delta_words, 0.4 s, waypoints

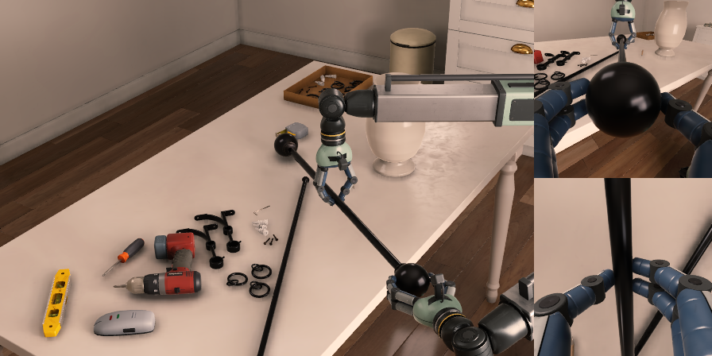R 129 1028 1692, 3 99 -10, -96 0 -28, 12, tips 0 -15 145, 12 15 146, -12 15 147. L 251 979 1271, -26 13 96, 96 0 27, 64, tips 0 42 145, 12 -39 147, -12 -39 147. Camera 1127, -2 50 87, 100 4 0

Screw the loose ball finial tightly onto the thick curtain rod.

R left 1 up 26 away 2 tipaway 2 tipleft 1 close 12t500528485i500479489m500475489 L near 1 cw 1 tipleft 11 close 15t500469493i500528494m500528494
